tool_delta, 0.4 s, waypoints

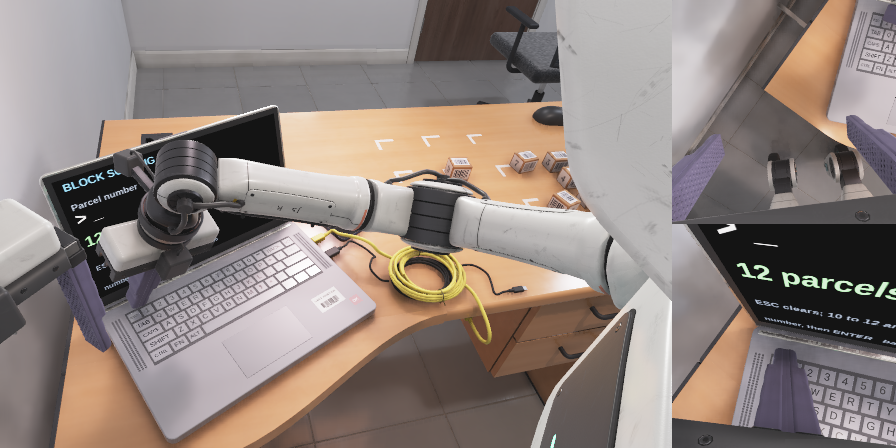R -222 561 412, -38 92 8, 70 23 67, 0. L -218 403 188, 0 100 0, 51 0 86, 128. Camera 1360, 7 69 72, 99 -10 0

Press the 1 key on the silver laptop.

R496504514500500500500 L500500500
